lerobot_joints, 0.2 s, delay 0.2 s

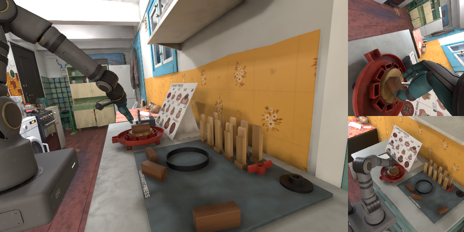R joints -88 12 -57 127 -98 -28 48, 387 283 124, 41 0 -91, 1 100 1, 36, tips 13 15 105, 18 63 105, 4 64 106. Torso joints 561. Base. Camera 353 -484 282, 29 93 -20, 95 -31 -8
{"j1.pos": -88.4, "j2.pos": 11.8, "j3.pos": -57.2, "j4.pos": 126.6, "j5.pos": -98.3, "j6.pos": -27.5, "j7.pos": 48.0, "grip.pos": 45, "thumb_x.pos": 13.1, "thumb_y.pos": 14.7, "thumb_z.pos": 104.6, "index_x.pos": 18.0, "index_y.pos": 63.2, "index_z.pos": 105.3, "middle_x.pos": 3.8, "middle_y.pos": 64.0, "middle_z.pos": 105.6, "t1.pos": 561.4, "forward.pos": 0.0, "left.pos": 0.0, "turn_left.pos": 0.0}

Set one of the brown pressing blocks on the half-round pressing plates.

{"j1.pos": -86.7, "j2.pos": 13.2, "j3.pos": -57.3, "j4.pos": 124.6, "j5.pos": -95.7, "j6.pos": -25.3, "j7.pos": 44.8, "grip.pos": 45, "thumb_x.pos": 13.2, "thumb_y.pos": 14.4, "thumb_z.pos": 104.6, "index_x.pos": 18.0, "index_y.pos": 62.8, "index_z.pos": 105.2, "middle_x.pos": 3.8, "middle_y.pos": 63.6, "middle_z.pos": 105.5, "t1.pos": 561.4, "forward.pos": 0.2, "left.pos": 0.1, "turn_left.pos": 0.0}
